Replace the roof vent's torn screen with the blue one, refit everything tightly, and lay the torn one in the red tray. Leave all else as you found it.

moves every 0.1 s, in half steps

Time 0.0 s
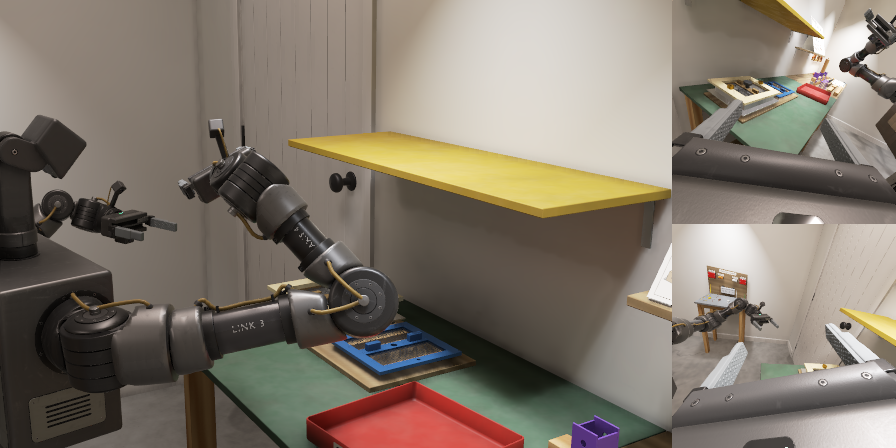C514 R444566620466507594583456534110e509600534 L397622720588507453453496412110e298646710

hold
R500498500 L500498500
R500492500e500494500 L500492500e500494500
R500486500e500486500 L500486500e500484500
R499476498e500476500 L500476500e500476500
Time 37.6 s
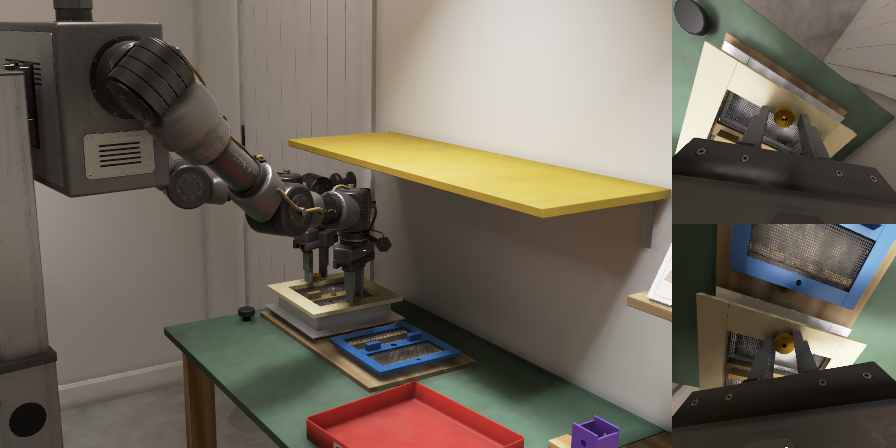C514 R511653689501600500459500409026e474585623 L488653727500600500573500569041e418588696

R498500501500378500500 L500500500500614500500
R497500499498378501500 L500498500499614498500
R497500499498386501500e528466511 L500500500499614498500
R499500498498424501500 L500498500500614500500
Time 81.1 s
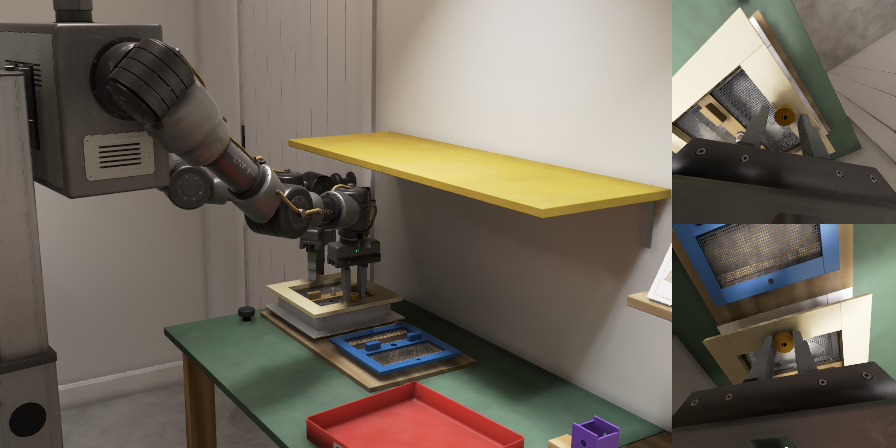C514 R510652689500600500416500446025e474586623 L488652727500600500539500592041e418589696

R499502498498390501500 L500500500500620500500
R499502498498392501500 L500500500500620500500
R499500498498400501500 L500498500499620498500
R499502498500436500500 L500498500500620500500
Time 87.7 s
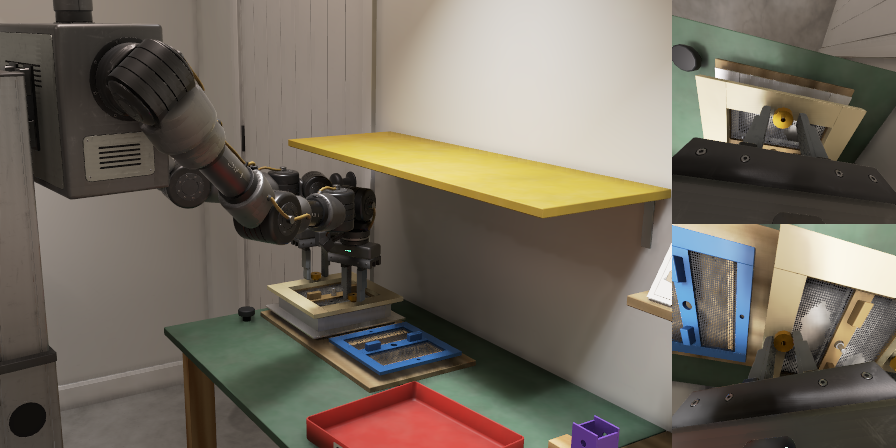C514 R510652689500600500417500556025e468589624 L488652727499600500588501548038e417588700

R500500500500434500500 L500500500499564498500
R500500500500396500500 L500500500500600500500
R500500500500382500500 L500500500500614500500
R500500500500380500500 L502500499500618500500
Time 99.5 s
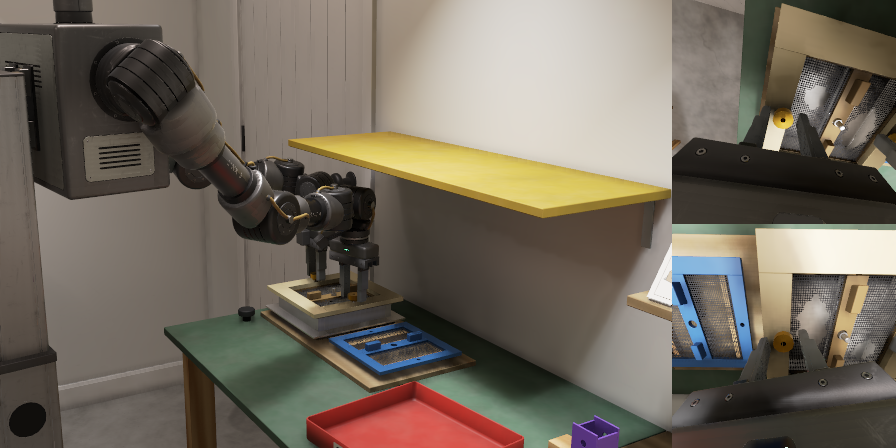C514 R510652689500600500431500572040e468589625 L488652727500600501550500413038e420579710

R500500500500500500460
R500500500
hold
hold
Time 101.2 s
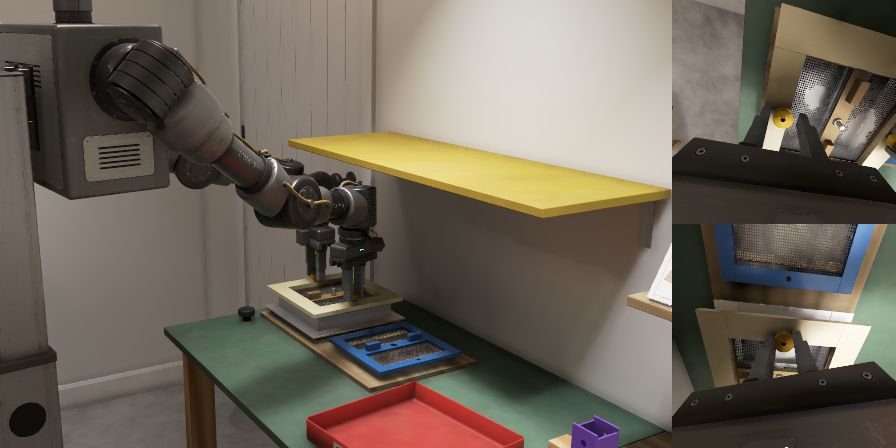C514 R510652689500600500442500418025e478583624 L488652727500600501550500413038e420579710

R502500499500422500500
R502500499498464501500
hold
hold
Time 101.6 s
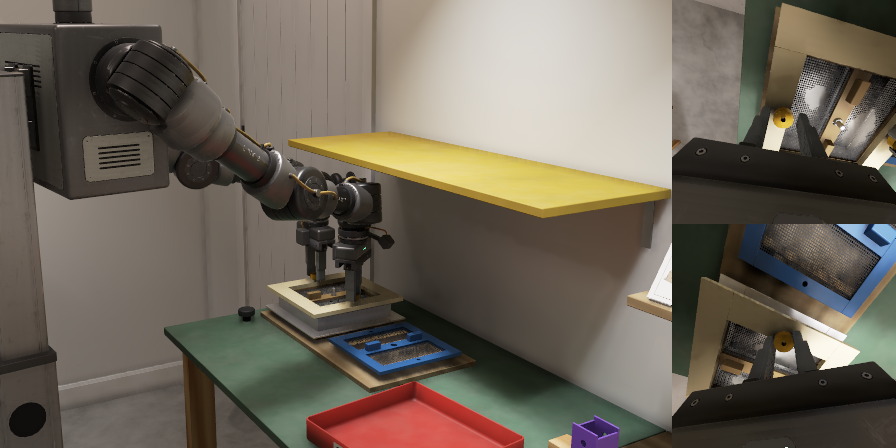C514 R510652689500600500464500407025e481579625 L488652727500600501550500414038e420579710

hold
R502500499500502500516
hold
hold
R498500501
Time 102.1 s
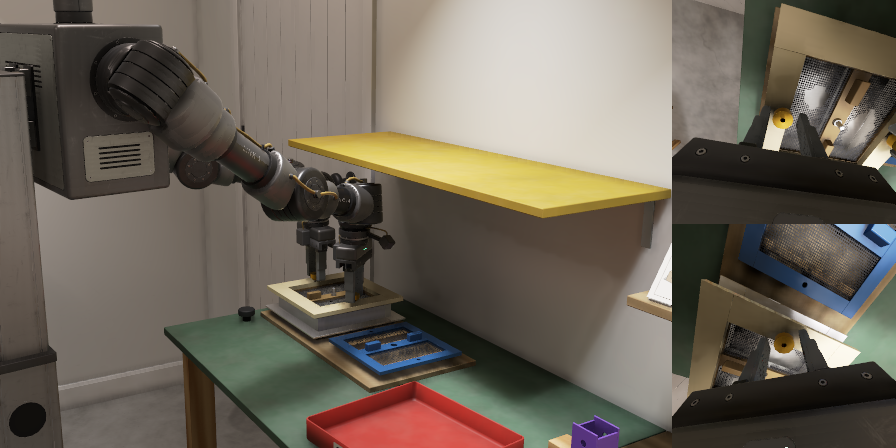C514 R511652689500600500463500407041e481579625 L488652727500600501550501413038e420579710

R498500501500524500500
R498500501500566500500
R500500500500602500500
R500500500500618500500
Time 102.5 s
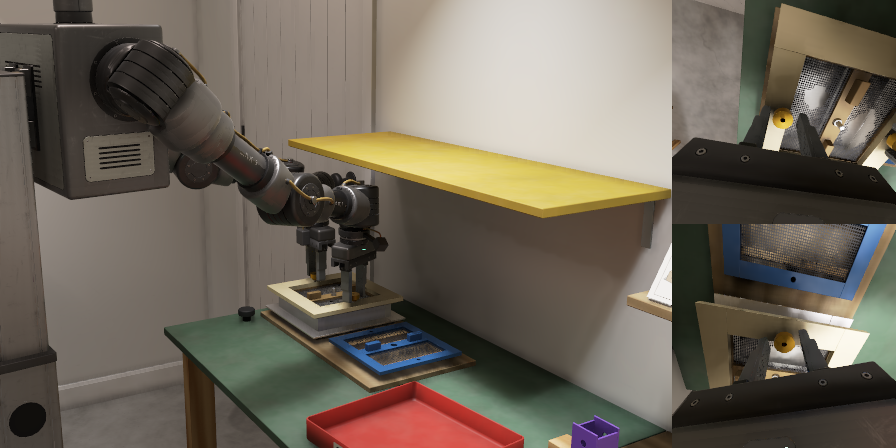C514 R510652689500600500434500425041e478582624 L488652727500600501550500413038e420579710

R499500498500622500500
R499500498499622498500
R500500500499620498500
R498500501500620500500
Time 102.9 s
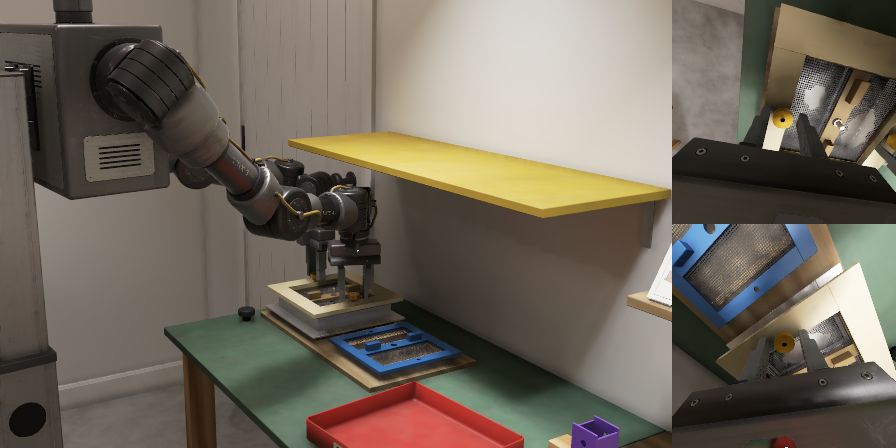C514 R510652689500600500401500486041e472587623 L488652727500600501550501413038e420579710

R500500500500620500500
R499500498500622500500
R500498500499596498500
R498500501500554500500
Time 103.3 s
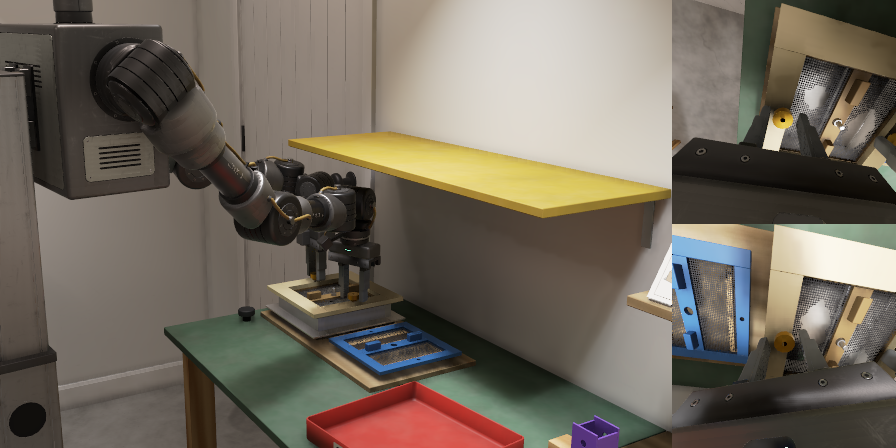C514 R510652689500600500425500566041e468589624 L488652727500600501550501413038e420579710

R500500500
hold
hold
R500500500499498498460
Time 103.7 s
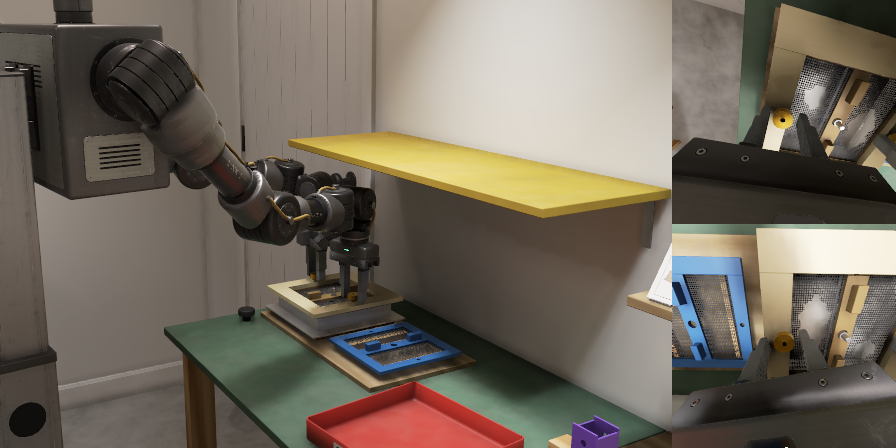C514 R510652689499600500431499572041e468589624 L488652727500600501550501413038e420579710

R500500500
hold
hold
hold
hold
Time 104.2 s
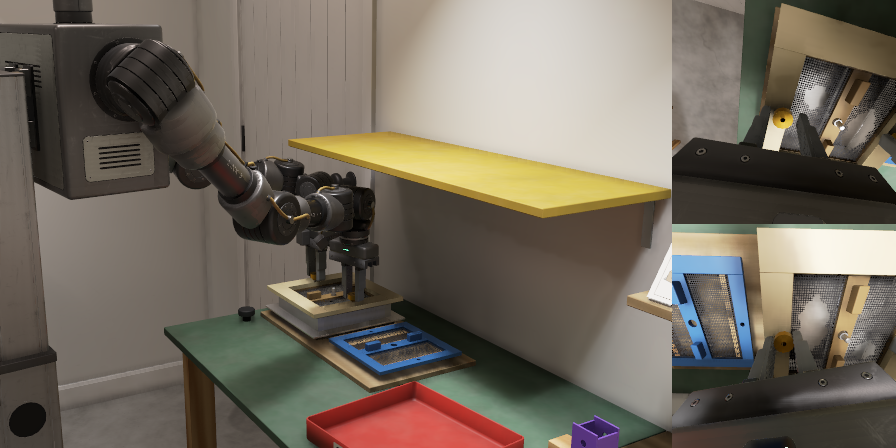C514 R510652689500600500430500572025e468589624 L488652727500600501550500413038e420579710

R500500500500476500500
R500500500500434500500
R500500500500398500500
R500500500500382500500
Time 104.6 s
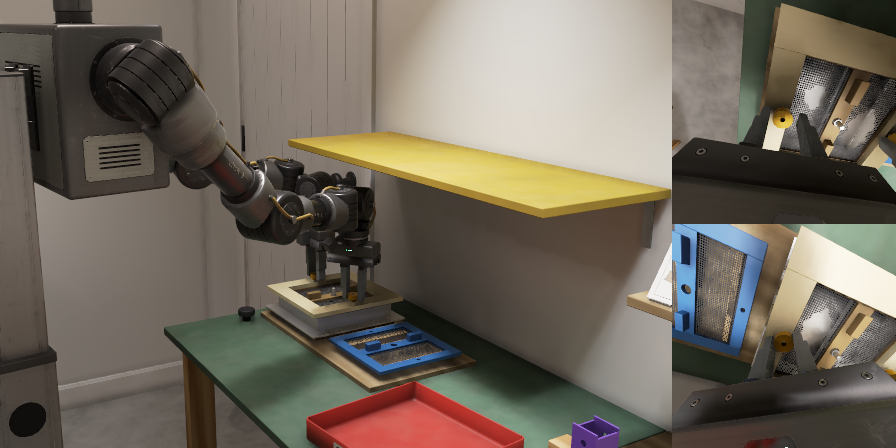C514 R510652689500600500406500534025e470589624 L488652727500600501550500413038e420579710

R500500500500378500500
R502500499500378500500
R502500499500378500500
R502500499500378500500e527476504
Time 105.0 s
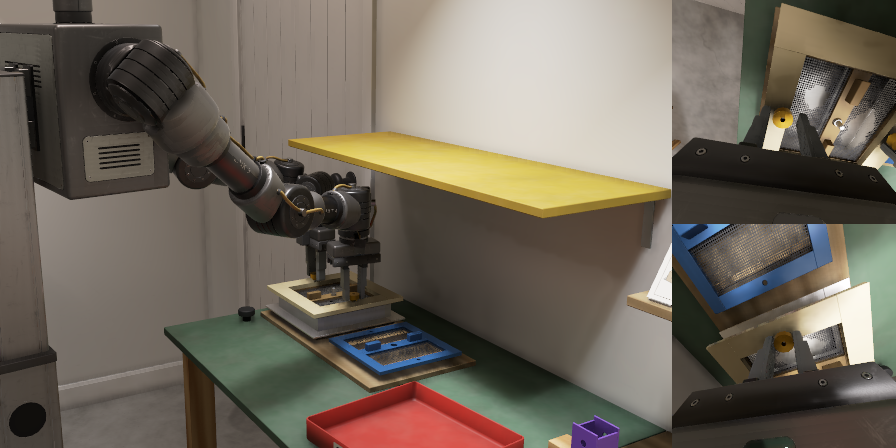C514 R510652689500600500410500456025e474586624 L488652727500600501550500413038e420579710

R502500499500380500500
R502500499500378500500
R502500499500402500500
R502500499498444501500
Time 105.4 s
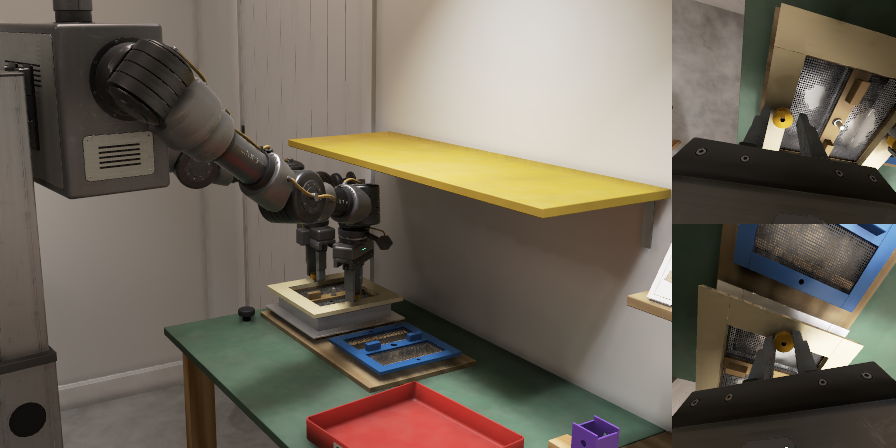C514 R510652689500600500460500408025e480580625 L488652727500600501550500413038e420579710

hold
hold
hold
R502500499500502500516
hold
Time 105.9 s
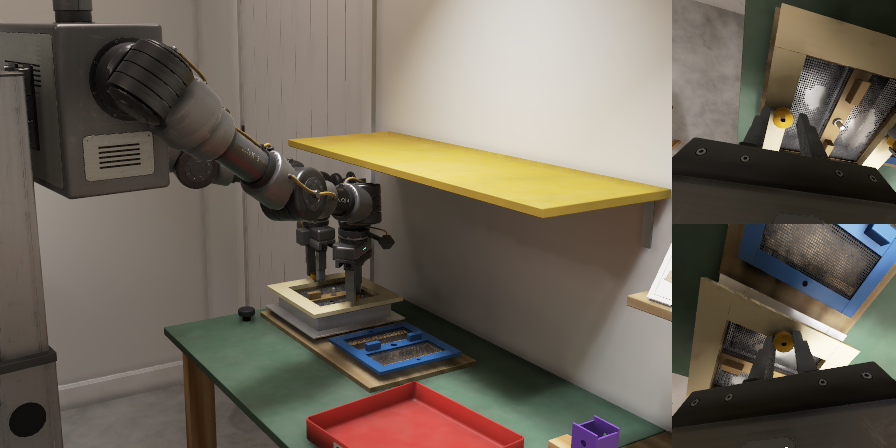C514 R510652689500600500464500407025e480579625 L488652727500600501550500413038e420579710

hold
hold
hold
hold
R498500501499520498500
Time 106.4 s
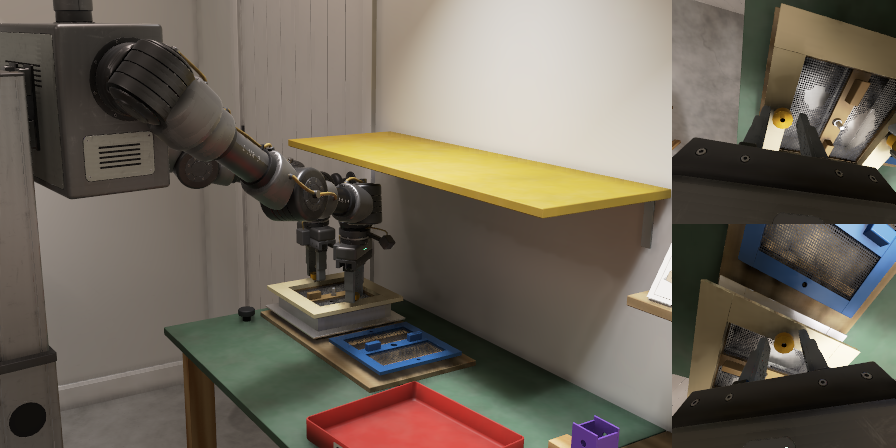C514 R510652689500600500463500407041e480579625 L488652727500600501550501413038e420579710

R498500501499558498500
R498500501500592500500
R500498500500608500500
R499500498500610500500
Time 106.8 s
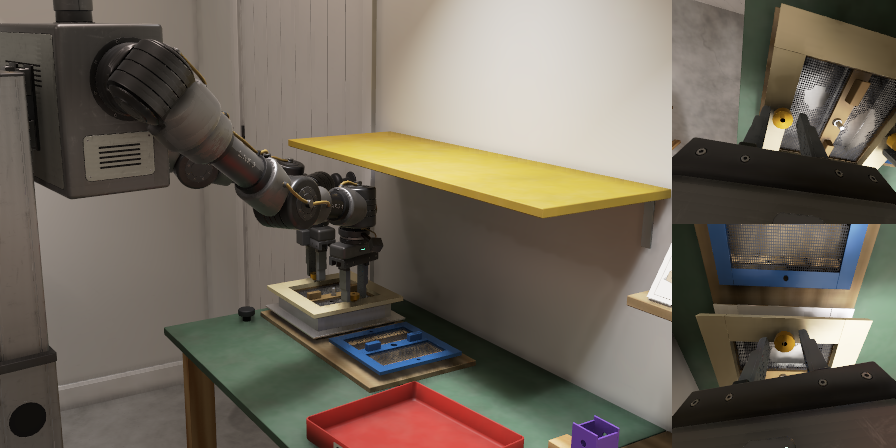C514 R510652689500600500423500436041e477583624 L488652727500600501550500413038e420579710

R500500500500608500500
R500500500500608500500
R500500500499608498500
R500500500499610498500
